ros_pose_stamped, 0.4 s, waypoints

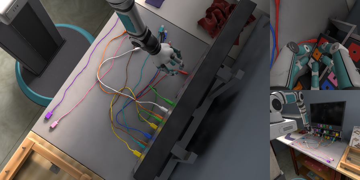R 706 175 73, 68 11 -73, 68 -48 56, 36, tips 0 -26 147, 24 -8 147, 16 21 147, -15 21 147, -24 -8 146. Base. Camera 748 -245 1274, -11 19 -98, 85 53 1
pose: {position: {x: 0.7062, y: 0.1752, z: 0.0735}, orientation: {x: 0.789, y: 0.491, z: 0.342, w: 0.141}}
gripper: {position: 0.0359}
thumb: {thumb_x: 0.0000, thumb_y: -0.0259, thumb_z: 0.1465}
index: {index_x: 0.0245, index_y: -0.0083, index_z: 0.1468}
middle: {middle_x: 0.0155, middle_y: 0.0213, middle_z: 0.1466}
ring: {ring_x: -0.0148, ring_y: 0.0210, ring_z: 0.1468}
little: {little_x: -0.0242, little_y: -0.0075, little_z: 0.1463}
base: {forward: 0.0000, left: 0.0000, turn_left: 0.000}

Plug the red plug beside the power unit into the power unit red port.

pose: {position: {x: 0.7232, y: 0.1858, z: 0.0535}, orientation: {x: 0.771, y: 0.491, z: 0.379, w: 0.148}}
gripper: {position: 0.0382}
index: {index_x: 0.0255, index_y: -0.0083, index_z: 0.1468}
middle: {middle_x: 0.0155, middle_y: 0.0223, middle_z: 0.1466}
ring: {ring_x: -0.0158, ring_y: 0.0220, ring_z: 0.1468}
little: {little_x: -0.0262, little_y: -0.0085, little_z: 0.1463}
base: {forward: 0.0004, left: 0.0000, turn_left: 0.000}
